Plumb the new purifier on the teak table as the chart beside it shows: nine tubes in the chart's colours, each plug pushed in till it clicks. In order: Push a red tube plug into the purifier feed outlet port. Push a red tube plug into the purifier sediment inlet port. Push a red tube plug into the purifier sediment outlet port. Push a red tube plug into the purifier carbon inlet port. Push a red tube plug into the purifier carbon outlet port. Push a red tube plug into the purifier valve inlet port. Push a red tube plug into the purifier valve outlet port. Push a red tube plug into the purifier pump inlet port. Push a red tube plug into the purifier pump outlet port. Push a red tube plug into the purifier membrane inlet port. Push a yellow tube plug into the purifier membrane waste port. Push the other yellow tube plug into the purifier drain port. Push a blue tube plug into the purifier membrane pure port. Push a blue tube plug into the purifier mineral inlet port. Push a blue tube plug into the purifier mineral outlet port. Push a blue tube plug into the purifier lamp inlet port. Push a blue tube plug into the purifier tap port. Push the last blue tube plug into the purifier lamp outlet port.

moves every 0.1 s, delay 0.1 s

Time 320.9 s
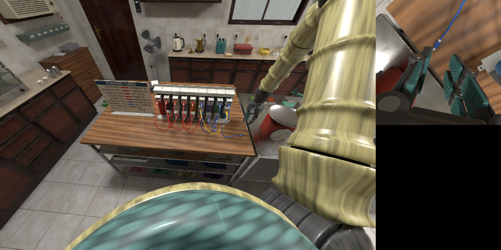C547 R607669410500600499448501586030e588506358 E483548

R497537499501506500500e504529517
R497528500e503522512
R498514500e502512506
Re501503501
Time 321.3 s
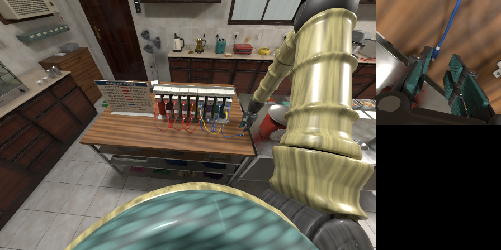C547 R606684410500600499456500590030e589516364 E483548

R499498499
R499499499
hold
hold
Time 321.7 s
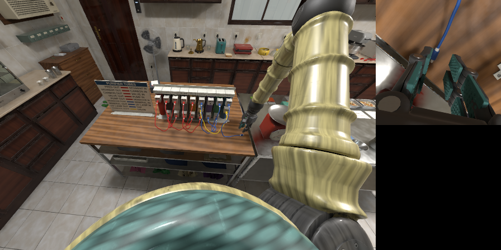C547 R606684410500600500455500590030e589516364 E483548

hold
R499499500
hold
hold
